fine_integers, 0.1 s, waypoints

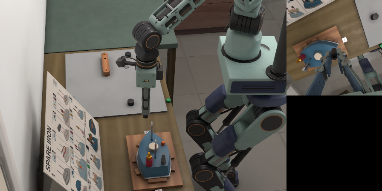R 397 320 960, 0 -1 -100, -4 -100 1, 16. Base. Camera 419 1418 1988, -1 -75 -66, -100 1 1
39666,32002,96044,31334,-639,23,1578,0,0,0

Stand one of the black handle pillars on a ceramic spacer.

37695,35618,99444,31322,-861,-79,747,7,-1,1
